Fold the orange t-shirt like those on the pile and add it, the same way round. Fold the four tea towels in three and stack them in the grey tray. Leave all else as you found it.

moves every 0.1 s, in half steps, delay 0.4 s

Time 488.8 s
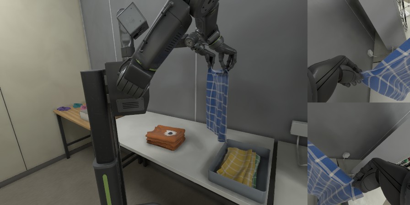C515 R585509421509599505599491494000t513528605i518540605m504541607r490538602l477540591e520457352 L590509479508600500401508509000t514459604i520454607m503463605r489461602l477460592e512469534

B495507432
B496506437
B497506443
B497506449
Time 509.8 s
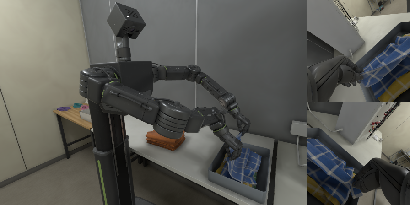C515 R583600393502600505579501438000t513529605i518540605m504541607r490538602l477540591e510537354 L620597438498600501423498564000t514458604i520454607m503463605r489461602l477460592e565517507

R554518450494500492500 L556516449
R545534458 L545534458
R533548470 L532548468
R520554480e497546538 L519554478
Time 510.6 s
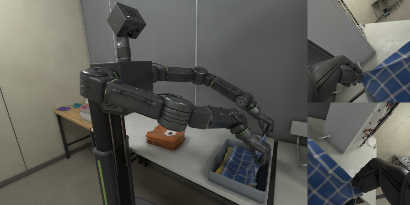C515 R601600378510600499579492439000t513529605i518540605m504541607r490538602l477540591e512535358 L638596423506600494424508564000t514459604i520454607m503463605r489461602l477460592e569521489

L494504501
hold
hold
hold
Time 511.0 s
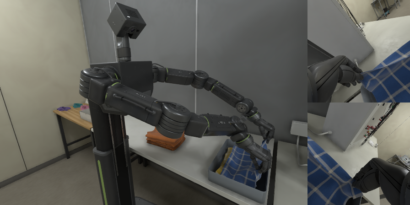C515 R601608378510600499579492439000t513529605i518540605m504541607r490538602l477540591e511543362 L639604423506600494424509564000t514459604i520454607m503463605r489461602l477460592e569527485

hold
R488498508501500502500 L484498509501500502500
R477500517503500503500 L473500518503500503500
R462504528504500505500 L459504531504500505500e500478530
R453508536505500506500 L447508539507500506500e498478540
R446514541508500508500 L439518545508500508500e495482544
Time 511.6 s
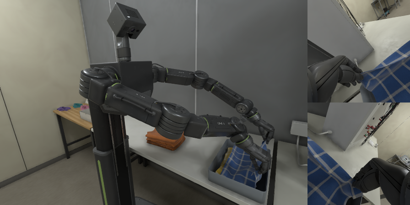C515 R601608378510599499578491439000t513529605i518540605m504541607r490538602l477540591e511544363 L639604423506600494424509564000t514459604i520454607m503463605r489461602l477460592e569527485

R446520541509500509500 L438526547509500509500
R448526541510500513500 L439536549509500511500
R451530542511500515500 L442542546510500513500
R454532538511500515500 L443546543511500515500
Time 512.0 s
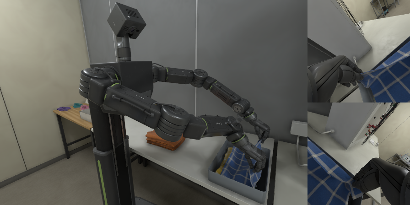C515 R595609382507600501579495438000t513529605i518540605m504541607r490538602l477540591e509545360 L633605428504600497423505564000t514459604i520454607m503463605r489461602l477460592e569524492

R456530535511500515500 L448546541513500514500
R462526528510500513500 L454540534513502514500
R469522523509500511500 L460534529509502511500
R475518518508500508500 L469528523506500508500
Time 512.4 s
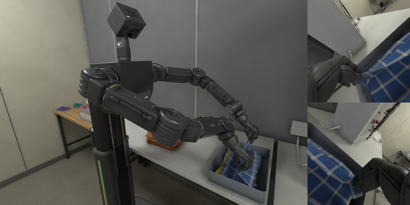C515 R588613388502600505579502438000t513529605i518540605m504541607r490538602l477540591e508547359 L625610434499600501423498564000t514458604i520454607m503463605r489461602l477460592e568524497

R480514513 L477522517
R486508508 L484512509
hold
L494500501
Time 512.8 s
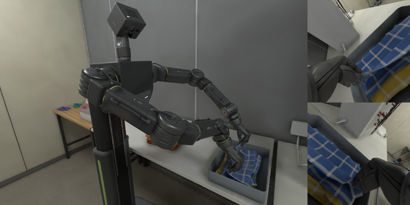C515 R582618394494599511578512439000t513529605i518540605m504541607r490538602l477540591e506551360 L617618441491599508424488564000t514458604i520454607m503463605r489461602l477460592e566526500

hold
hold
R496498502t503528487i498488494m500492495r499503501l499502501 L494500501t502477488i496518492m501505497r500498500l499498501
Rt501512495i500504500m499505499r499508501l497510502 L490502502t500496497i498504498m500492501r499489501l498491502
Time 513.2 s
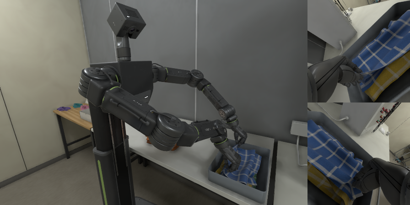C515 R580619396492599513578514439000t513529605i518540605m504541607r490538602l477540591e505552360 L615620443489599508424486563000t514458604i520454607m503463605r489461602l477460592e566527501

R493498503t500493500i500519502m499520501r499522501l498519502 L487504506t499517501i498490499m499480501r500483501l498482501
R491498504t500484500i500521501m500524501r500521500l501523500 L485506507t498527501i499484499m500478500r500481501l501478499
R491500504t499480501i499518499m501518499 L484506509t498529501i498486498r501489499l502483499
R491500504t500488500i499510499r501509499 L484504509t499516500i499491499m501489500r501492499l502492499
R491500504t500496500m500502498l501503499 L486504508t500505499m500495500r501495499l501497499
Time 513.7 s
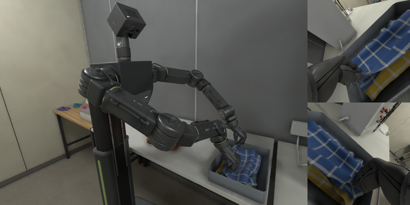C515 R579619396492599513578514439002t513532603i518546606m503547606r489547603l474550593e505552360 L614621443489599509424486564000t515459603i520449607m503457605r488452603l475452593e566527501

R491498504i500502500 L487502506i499500500m500498500r500496500
R491498504 L487502506t500499500l500499500
R493498503 L489500505
R493498503 L490500507
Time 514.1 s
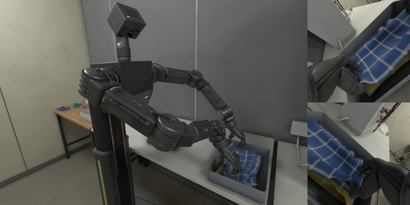C515 R579619397492599513578514439038t513514604i517564605m504565606r489563602l476566592e505552360 L612622445489599509424486564035t513485605i518437605m504438605r489440602l477436592e565527502

R493498503 L491498504
R493490503 L491490504
R493482503e506488495 L491482504e502486504
R492472506e508482492 L489472505
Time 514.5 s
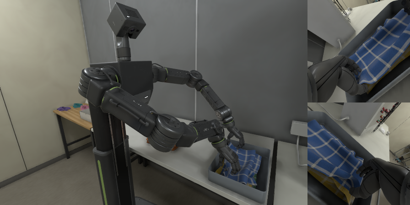C515 R578619397492599513578514439039t513514604i517565605m503565605r490565602l477566592e505552359 L611622446489599508424486564035t513484604i517437605m504437605r489437602l477435592e565527504

R490464507e512472488 L490464507
R491458509e513464485 L489460505
R489456509e518456486 L489456505
R489454509497500497500e518450487 L491452504498500496500
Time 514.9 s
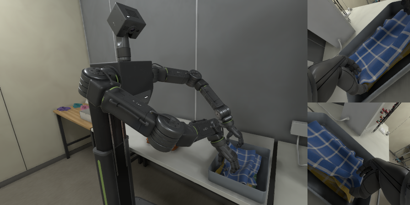C515 R577617398492599513578514439039t513514604i517565605m503565605r490565602l477566592e505551358 L610620446489599508424486564035t513484604i517437605m504437605r489437602l477435592e564526506

R489452509496500495500e519446489 L493450503496500495500
R489450509494500492500e520442491 L491444500494500492500
R488446512494500492500e522438495 L491440500492500492500
R488442512492500492500e521436497 L488436499492500492500
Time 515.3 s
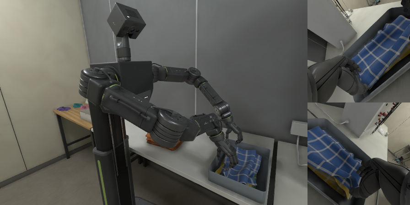C515 R576612400493599513578514439039t513514604i517565605m503565605r490565602l477566592e507547356 L609615447490599508424487564035t513484604i517437605m504437605r489437602l477435592e564523508

R489440514492500492500e521434502 L489432496492500492500
R489440516492500492500e520430506 L489432496493500490500
R489440516492500492500e520428511 L489432496493500490500
R489442514492500492500e520426515 L489434496491500491500
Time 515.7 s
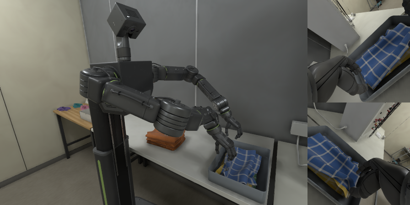C515 R574603401498600509578507438039t513514604i517565605m503565605r490565602l477566592e511535354 L608605448494600505423492564035t513484604i517437605m504437605r489437602l477435592e561519515

R490444513494500492500e515432513 L489436496492502492500
R490448513493500490500e511442515 L489440496492500492500
R491452510493500490500e508452514 L490446498494500492500e485490524
R493460510491500491500e507458516 L489454496491500491500e486496522
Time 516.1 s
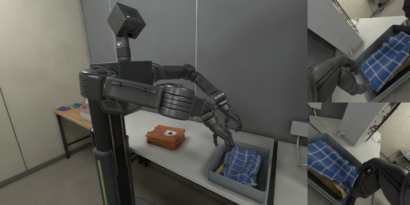C515 R573593404502600505579501438039t513514604i517565605m503565605r490565602l477566592e514524356 L607594447499600501423499564035t513484604i517437605m504437605r489437602l477435592e558516521

R492470508492500492500e507464516 L493464499492500492500
Re506474513 L495476498495500494500
R496488502
hold
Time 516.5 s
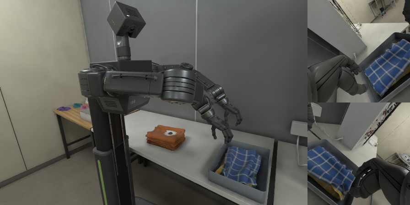C515 R572586405507600502579495438039t513514604i517565605m503565605r490565602l477566592e515516357 L606586446503600497423504564035t513484604i517437605m504437605r489437602l477435592e556514524

hold
hold
hold
R494494501t500494500i500506500m500505500r500506500l500506500 L492494501t500506500i500494500m500494500r500494500l500495500
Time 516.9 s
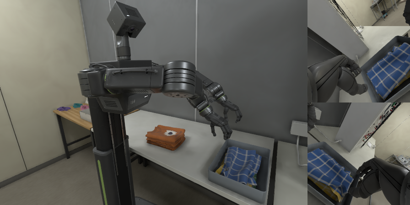C515 R572583406510600499578492438039t513514604i517565605m503565605r490565602l477566592e516512359 L606583446507600494424509564035t513484604i517437605m504437605r489437602l477435592e554513526

R490492502t500489500i500511500m500511500r500512500l500511499e501490502 L488490503t500511500i500489500m500489500r500488500l500491500
R486488502499498498500t500484500i500516500m500516500r500515500l500514497e499482503 L485486505t500516500i500484500m500484500r500485500l500488498
R482484504t500484500i500513500m500516500r500516500l500512496e501478502 L484484507t500518500i500483500m500483500r500483500l500487496e492500512
R480482504i500508500r500509500l500508496e499474503 L480482509e488498512
R478478505i500505500r500505500l500504498e499470503 L480478509500498500500e487494515
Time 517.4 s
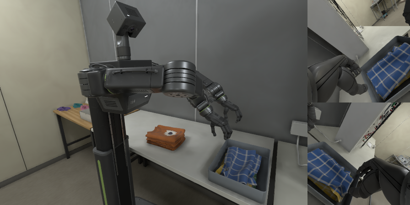C515 R572583406510600499578492439041t513513604i518566605m503566605r490566602l477568592e516511359 L606583446507600494424509564037t513485604i517436605m504436605r489436602l477434592e554513526

R478478505e498470501 L475478509e488498516
R476476506501498502500e498466505 L474478511m500499500l500499500e487498519
R476474506e497466503 L474476511
R474476505e496468502 L474474511l500498499
